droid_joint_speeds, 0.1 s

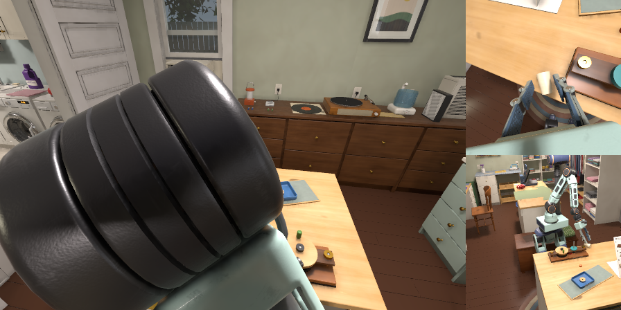R joints -76 26 -55 146 -56 -21 66, 408 172 75, 46 20 -87, 38 -92 -1, 51. Torso joints 385. Base. Camera 10 131 685, 85 -4 -52, -4 -100 0

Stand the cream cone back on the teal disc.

[0.08, 0.40, 0.12, -0.07, 0.31, -0.25, -0.03, 0.63, -0.001, 0.000, 0.000, 0.00]
